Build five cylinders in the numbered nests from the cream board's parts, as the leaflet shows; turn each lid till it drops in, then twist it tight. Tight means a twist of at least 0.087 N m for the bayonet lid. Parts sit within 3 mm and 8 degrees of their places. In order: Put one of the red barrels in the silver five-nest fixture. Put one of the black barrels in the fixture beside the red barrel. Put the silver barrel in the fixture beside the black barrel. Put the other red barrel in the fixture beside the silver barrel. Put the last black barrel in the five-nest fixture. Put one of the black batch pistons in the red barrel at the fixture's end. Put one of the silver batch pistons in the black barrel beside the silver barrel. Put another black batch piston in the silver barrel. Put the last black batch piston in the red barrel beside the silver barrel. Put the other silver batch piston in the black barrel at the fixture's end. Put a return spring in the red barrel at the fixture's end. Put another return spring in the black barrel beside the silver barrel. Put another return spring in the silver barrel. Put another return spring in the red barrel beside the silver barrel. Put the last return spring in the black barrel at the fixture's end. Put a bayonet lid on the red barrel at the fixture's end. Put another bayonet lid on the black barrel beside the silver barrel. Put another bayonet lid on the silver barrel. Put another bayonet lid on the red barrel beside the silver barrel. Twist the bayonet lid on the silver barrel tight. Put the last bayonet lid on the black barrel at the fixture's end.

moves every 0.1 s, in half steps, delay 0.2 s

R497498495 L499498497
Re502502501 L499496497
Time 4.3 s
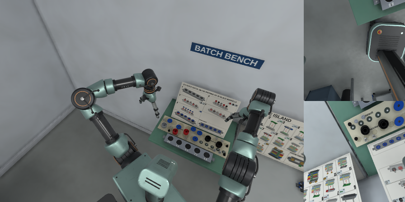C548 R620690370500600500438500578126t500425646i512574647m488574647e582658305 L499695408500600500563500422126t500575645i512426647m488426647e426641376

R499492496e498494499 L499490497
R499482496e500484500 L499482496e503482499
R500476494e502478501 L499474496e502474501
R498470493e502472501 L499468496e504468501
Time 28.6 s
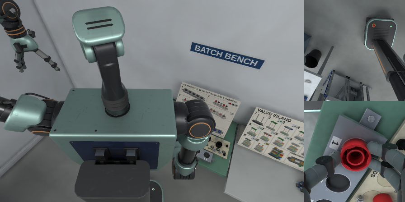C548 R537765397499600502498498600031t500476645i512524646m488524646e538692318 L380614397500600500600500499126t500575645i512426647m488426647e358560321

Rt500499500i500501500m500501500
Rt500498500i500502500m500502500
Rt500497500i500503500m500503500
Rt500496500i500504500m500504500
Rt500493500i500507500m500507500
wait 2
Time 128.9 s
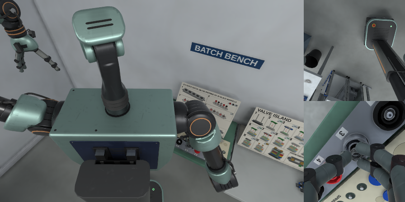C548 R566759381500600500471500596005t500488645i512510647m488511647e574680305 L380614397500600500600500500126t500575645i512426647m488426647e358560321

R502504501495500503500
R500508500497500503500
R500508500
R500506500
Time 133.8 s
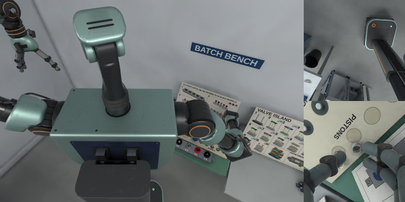C548 R621763398500600500471500596021t500481645i512518647m488519646e593671333 L381614397500600500600500499126t500575645i512426647m488426647e358560321

R501516498
hold
R499500497
hold
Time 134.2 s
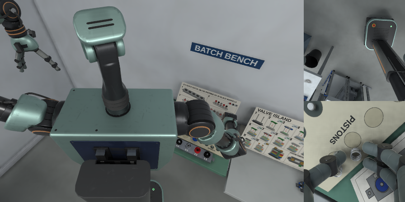C548 R621768398500600500471500596021t500481645i512518647m488519646e590673335 L381614397500600500600500500126t500575645i512426647m488426647e358560321

hold
Rt500504500i500495500m500497500
Rt500505500m500496500
Rt500505500i500494500m500496500
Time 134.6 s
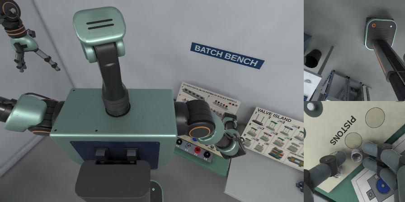C548 R621768398500600500471500596020t500481645i512517647m488518646e590673335 L381614397500600500600500499126t500575645i512426647m488426647e358560321

Rt500505500i500494500m500496500
Rt500505500i500494500m500496500
Rt500505500i500494500m500496500
Rt500501500i500497500m500501500
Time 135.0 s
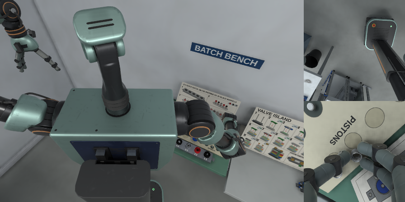C548 R621768398500600500471500596008t500488646i512511647m488514646e590673335 L381614397500600500600500500126t500575645i512426647m488426647e358560321

Rt500503498i500497498m500498499
R501496498t500505498i500497498m500497499
R501488498i500497498m500496499
R501474498t500504499i500498499
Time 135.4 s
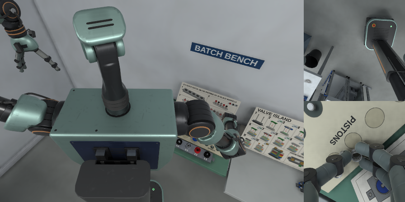C548 R621768398500600500471500596006t500489646i512509647m488513646e590673335 L381614397500600500600500499126t500575645i512426647m488426647e358560321

R496456494t500503499
R487446489i500499500
R458460473
R430482457m500495499
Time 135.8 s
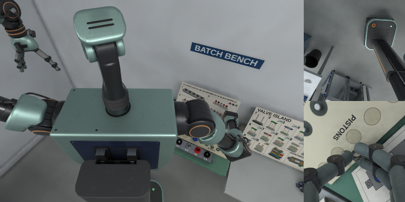C548 R620760397500600500471500596004t500490645i512508646m488513647e595669329 L381614397500600500600500499126t500575645i512426647m488426647e358560321

R406494441t500504498i500498499m500495498
R392498432
R390500431t500503499i500499500
R393500434
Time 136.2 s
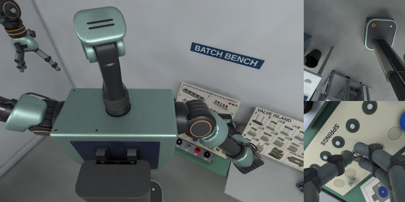C548 R601758386500600500471500596003t500490645i512507646m488513647e597665314 L381614397500600500600500499126t500575645i512426647m488426647e358560321

R409500444m500497499
R438500460
R463504477
R486506491t500504498m500495498
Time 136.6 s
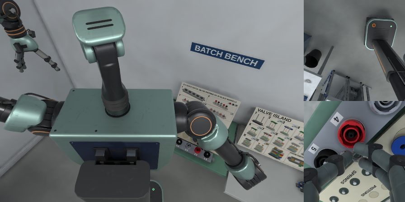C548 R582758375500600500471500596004t500490645i512507646m488513647e592666303 L381614397500600500600500499126t500575645i512426647m488426647e359560321

hold
hold
hold
R501500498
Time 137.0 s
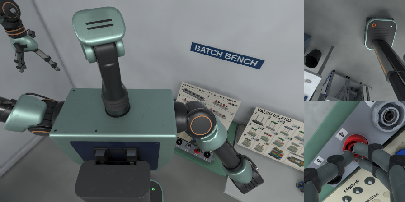C548 R581759374500600500471500596003t500490645i512507647m488513646e590667302 L381614397500600500600500499126t500575645i512426647m488426647e359560321

hold
R501502496
R501506496
R501508496
R501508498503500499500
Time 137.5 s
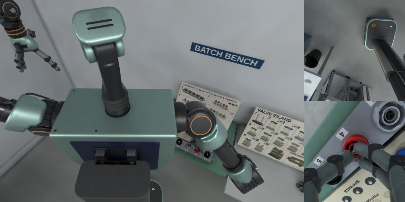C548 R581760373500600500471500596003t500490645i512507647m488513646e590667302 L381614397500600500600500499126t500575645i512426647m488426647e358560321

R501506498
R499504497
hold
hold
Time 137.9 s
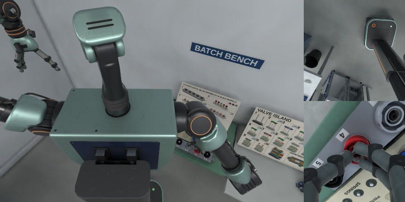C548 R581761373500600501471499596003t500490645i512507647m488513646e588668301 L381614397500600500600500499126t500575645i512426647m488426647e358560321

hold
Rt500502500m500498500
Rt500501500i500500501m500499500
Rt500498500i500502500m500501500
Rt500497500i500503500m500503500
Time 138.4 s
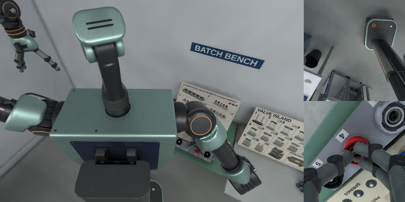C548 R581761373500600501471499596004t500490645i512507647m488513647e588668301 L381614397500600500600500499126t500575645i512426647m488426647e358560321

Rt500496500i500505500m500504500
Rt500492500i500511500m500507500
Rt500492500i500509500
Ri500506500
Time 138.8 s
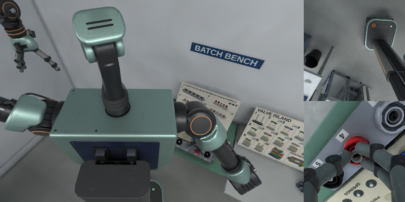C548 R581761373500600501471499596011t500487645i512511647m488517647e588668301 L381614397500600500600500499126t500575645i512426647m488426647e358560321

Rt500498500
hold
R501494498t500501500
R503486499
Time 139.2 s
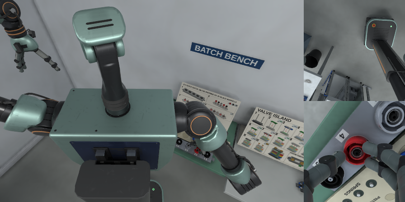C548 R581761373500600501471499596023t500480645i512518647m488521647e588668301 L381614397500600500600500499126t500575645i512426647m488426647e358560321

R515484505m500499500
R535486514m500497500
R561492525
R592498535
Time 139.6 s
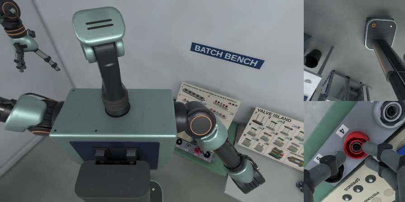C548 R583759374500600501471499596022t500481645i512519647m488521647e591666302 L381614397500600500600500499126t500575645i512426647m488426647e358560321

R610500543499500502500
R616498545
R617498546
R616498545
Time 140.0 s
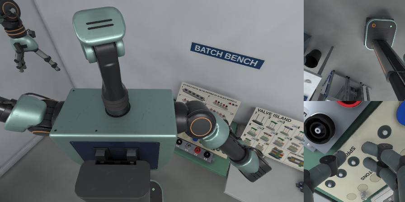C548 R606759383499600500471499596021t500481645i512519647m488519647e599662314 L381614397500600500600500499126t500575645i512426647m488426647e358560321

R601500538499500497500
R577504528
R547510516
R519512506
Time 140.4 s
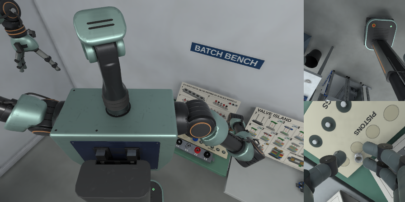C548 R626759391499600500472500596021t500481645i512519647m488519647e599664324 L381614397500600500600500499126t500575645i512426647m488426647e358560321

R504510499
hold
hold
hold
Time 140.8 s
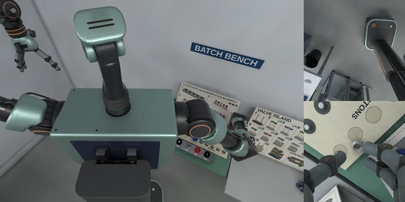C548 R630761393500600500471500596021t500481645i512519647m488519647e597666330 L381614397500600500600500499126t500575645i512426647m488426647e358560321

hold
R497504501
R497510503
R497522501
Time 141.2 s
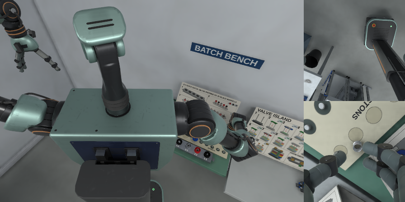C548 R630762393500600500471500596021t500481645i512519647m488519647e597667331 L381614397500600500600500499126t500575645i512426647m488426647e358560321

R501530498
R501524498
R499514497
R499506497
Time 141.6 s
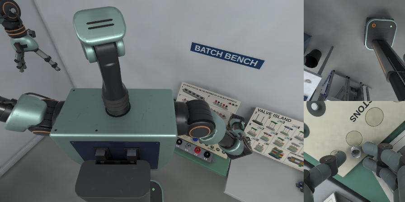C548 R630767393500600500471500596021t500481645i512519647m488519647e594670334 L381614397500600500600500500126t500575645i512426647m488426647e358560321

hold
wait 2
Rt500505500i500495500m500494500
hold
Rt500505500i500495500m500494500
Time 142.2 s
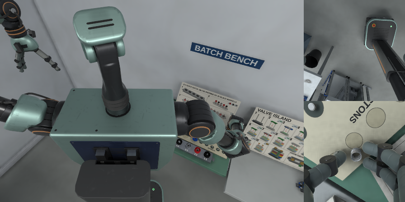C548 R630768393500600500471500596021t500481645i512519647m488519647e593670335 L381614397500600500600500499126t500575645i512426647m488426647e358560321

Rt500505500i500495500m500494500
Rt500505500i500495500m500494500
Rt500505500i500494500m500494500
Rt500501499i500499499m500498499
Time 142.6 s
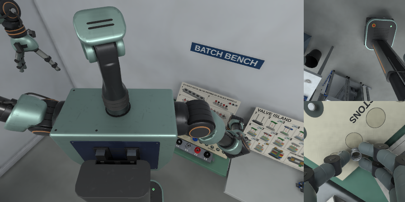C548 R630768393500600500471500596009t500487645i512513647m488512647e593670335 L381614397500600500600500499126t500575645i512426647m488426647e358560321

Rt500504498i500497498m500496498
R501494498t500505497
R501482498t500506498i500496499
R499466497t500505498
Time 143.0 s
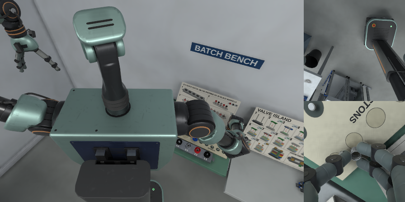C548 R630768393500600500471500596006t500488646i512511647m488509647e593670335 L381614397500600500600500499126t500575645i512426647m488426647e358560321

R496450494
R479450480
R456468462
R431488443
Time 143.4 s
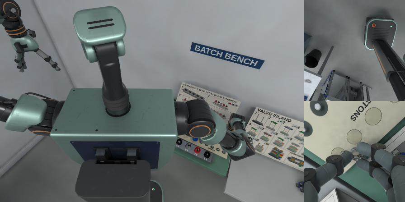C548 R629760393501600500471500596005t500489645i512511647m488509647e599665327 L381614397500600500600500499126t500575645i512426647m488426647e358560321

R412496430
R402498423
R402498421
R414500429501500503500
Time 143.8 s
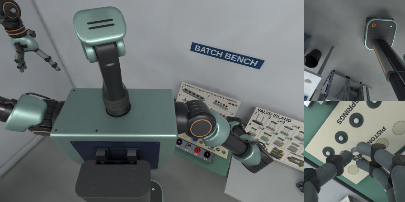C548 R614758380501600500471501596005t500489645i512511647m488509647e603656312 L381614397500600500600500499126t500575645i512426647m488426647e359560321

R432500445
R456502466
R482506485
R496506494
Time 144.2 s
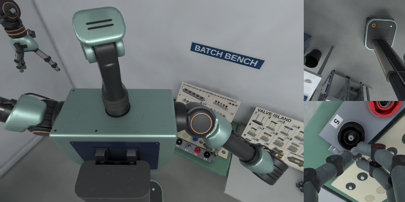C548 R597758367500600501471499596005t500489645i512511647m488509647e604651304 L381614397500600500600500500126t500575645i512426647m488426647e359560321

hold
hold
hold
hold
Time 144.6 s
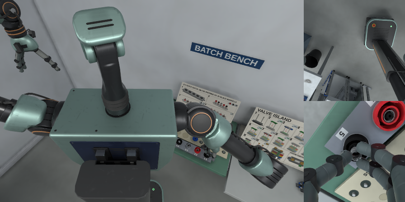C548 R595759366500600500472500596005t500489645i512511647m488509647e603652303 L381614397500600500600500499126t500575645i512426647m488426647e359560321

R501502498
R502506501503500499500
R502508501
R501508498
R499506497
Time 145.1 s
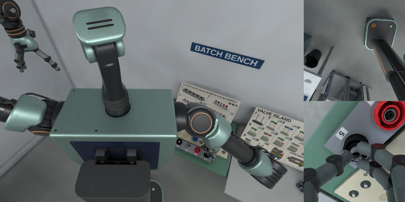C548 R596760366500600501471499596005t500489645i512511647m488509647e602653303 L381614397500600500600500499126t500575645i512426647m488426647e358560321

R500504500
hold
hold
hold
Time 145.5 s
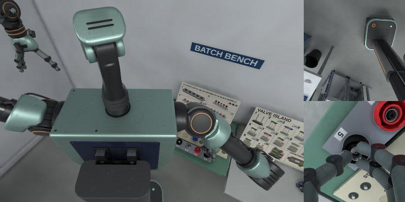C548 R596761366500600501471499596005t500488645i512511647m488509647e601655302 L381614397500600500600500499126t500575645i512426647m488426647e358560321

Rt500502499i500498499m500498499
Rt500501500i500499500m500500501
Rt500499500i500502500m500502500
Rt500497500i500503500m500503500
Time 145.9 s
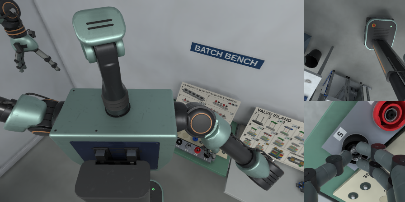C548 R596761366500600501471499596005t500488645i512511647m488509647e601655302 L381614397500600500600500499126t500575645i512426647m488426647e358560321

Rt500496500i500504500m500505500
Rt500492500i500507500m500509500
Rt500492500m500507500
Rt500493500i500504500m500505500
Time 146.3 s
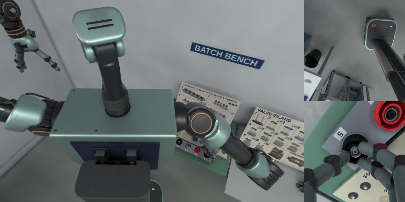C548 R596761366500600501471499596014t500484645i512515647m488514647e601655302 L381614397500600500600500499126t500575645i512426647m488426647e358560321

Rt500499500
Rt500502500
R499496497
R499490497497500501500
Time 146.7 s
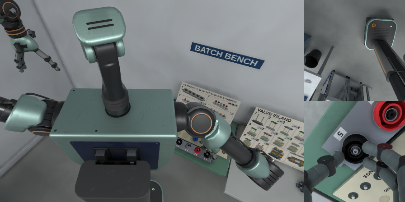C548 R596761366500600501471499596023t500479645i512518647m488519647e601655302 L381614397500600500600500499126t500575645i512426647m488426647e358560321

R500486500
R500486500
R499488497
R499494497m500499500
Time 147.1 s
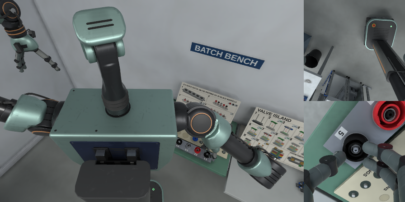C548 R596759366500600500471500596022t500480645i512519647m488519647e603652303 L381614397500600500600500499126t500575645i512426647m488426647e358560321

hold
hold
Rt500497501i500503501m500503501
Rt500484505i500516504m500516504
Rt500464505i500533504m500536504
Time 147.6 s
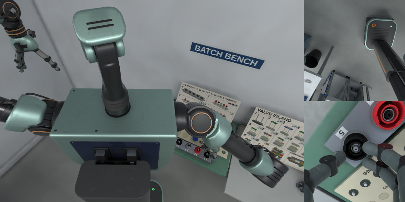C548 R596759366500600500472500596022t500480646i512519647m488519647e603651304 L381614397500600500600500499126t500575645i512426647m488426647e359560321

Rt500456500i500546499m500543500
Rt500463496i500536497m500539496
Ri500525495m500524495
Rt500488497
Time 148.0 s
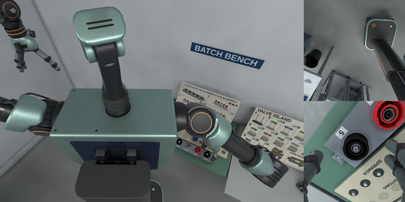C548 R596759366500600500472500596110t500436649i512563650m488562650e603651304 L381614397500600500600500499126t500575645i512426647m488426647e359560321

Rt500494498i500505498
hold
R497498503t500508500i500492500m500492500
R492498510t500512500i500488500m500489500
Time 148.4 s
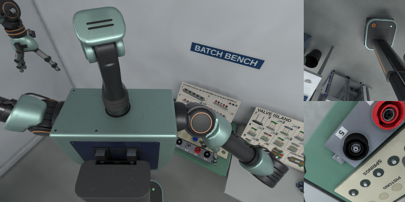C548 R596759366500600500472500596126t500424646i512574647m488573647e603651304 L381614397500600500600500499126t500575645i512426647m488426647e359560321

R475498530t500511500i500489500m500489500
R454498556t500509499i500489499m500490499
R433498581t500507499i500489499m500490499
R424498595t500506500i500489500m500489500
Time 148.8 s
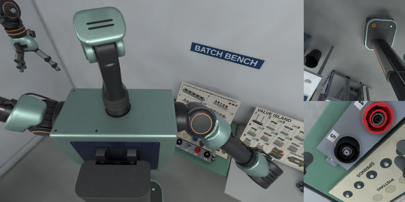C548 R591759373499600500472500596105t500438646i512559647m488559647e598660304 L381614397500600500600500499126t500575645i512426647m488426647e359560321

R417500601t500506500i500487498m500488500
R417500601t500507500i500487494m500488496
R417498603t500508500i500487489m500488491
R417498601t500509500i500488487m500487485
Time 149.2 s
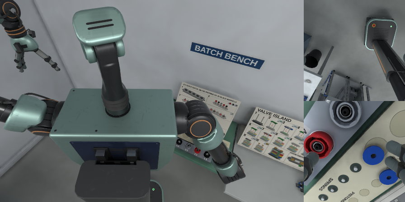C548 R576759391499600500472500596085t500445646i512546645m488547647e582677312 L381614397500600500600500499126t500575645i512426647m488426647e359560321

R418498599t500509496i500496493m500493490
R417498601t500509493i500497495m500497494
R418498599t500509489m500498497
R420498600t500510488i500501500m500501500
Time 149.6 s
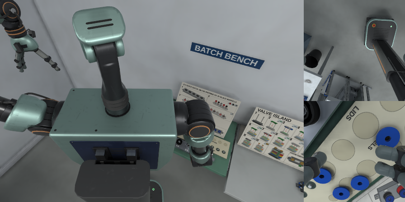C548 R558759413499600500471500596060t500456644i512533633m488533633e559690331 L381614397500600500600500499126t500575645i512426647m488426647e359560321

R431498586t500507497i500499499m500498499
R442498571t500498502m500499499
R464498543t500500499m500499499
R485498518t500500498
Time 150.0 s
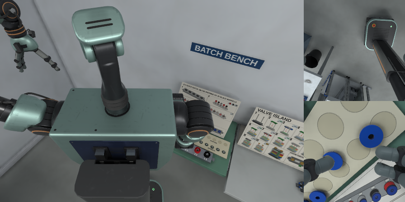C548 R541759435500600499471500596048t500466635i512531631m488531631e540688356 L380614397500600500600500500126t500575645i512426647m488426647e358560321

R499500504t500503497i500498499m500498499
R501506496t500501498i500499500m500499500
Rt500502498i500498500m500498500
Rt500501498i500501501m500501501
